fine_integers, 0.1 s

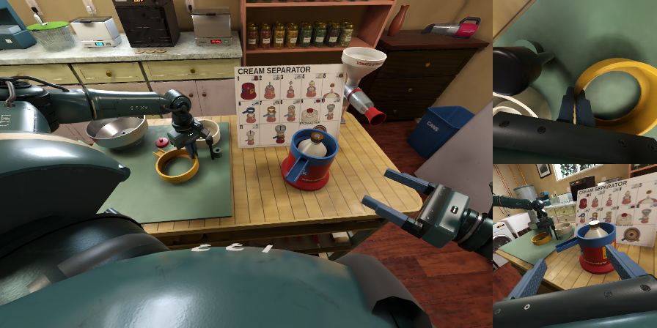R 443 -93 196, 31 93 -17, 95 -32 0, 99. L 416 459 38, 0 -1 -100, -97 23 0, 5. Base. Head 31 48. Camera 97 40 527, 58 34 -74, 51 -86 0
44278,-9282,19597,-15906,-11436,-13359,9927,41633,45877,3787,19480,-24543,115,538,0,0,0,5344,8385

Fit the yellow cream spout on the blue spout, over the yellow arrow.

44280,-9284,19595,-15894,-11449,-13335,9927,41634,45868,3816,19480,-24542,114,0,-2,4,0,5328,8383
